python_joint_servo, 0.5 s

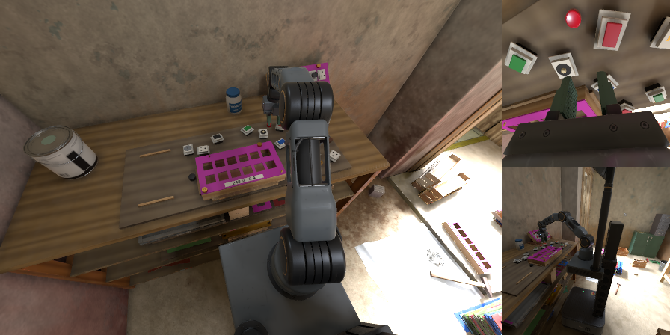R joints 14 47 69 0 68 -1, 600 -137 104, -7 2 -100, -23 -97 0, 32. Torso joints 510. Base. Camera 9 145 677, 55 -17 -82, -30 -96 0
arm.servo_j([0.250, 0.826, 1.209, 0.003, 1.184, -0.023])
arm.gripper.move(0.032)
torso.move(0.510)
base.move(0.000, 0.000, 0.000)

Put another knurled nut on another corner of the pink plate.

arm.servo_j([0.272, 0.997, 0.900, -0.100, 1.283, -1.173])
